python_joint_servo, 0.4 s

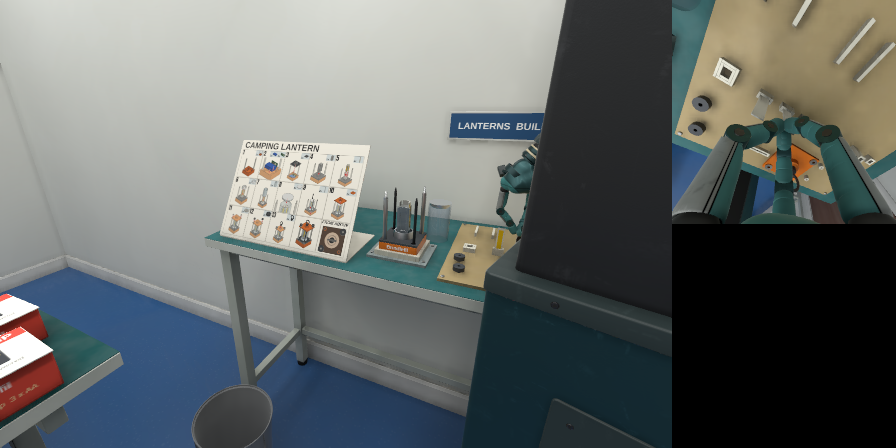R joints -28 17 75 39 -88 97, 403 245 76, 0 -2 -100, 37 -93 2, 0, tips 0 -8 152, 7 4 152, -8 4 152. Torso joints 825. Base. Camera -408 41 370, 66 66 -35, 70 -72 -2
arm.servo_j([-0.487, 0.295, 1.308, 0.672, -1.533, 1.685])
arm.gripper.move(0.000)
arm.move_thumb(0.000, -0.008, 0.152)
arm.move_index(0.007, 0.004, 0.152)
arm.move_middle(-0.008, 0.004, 0.152)
torso.move(0.825)
base.move(0.000, 0.000, 0.000)

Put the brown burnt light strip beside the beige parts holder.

arm.servo_j([-0.487, 0.293, 1.331, 0.672, -1.549, 1.698])
arm.gripper.move(0.006)
arm.move_thumb(0.000, -0.012, 0.152)
arm.move_index(0.010, 0.006, 0.153)
arm.move_middle(-0.010, 0.006, 0.152)
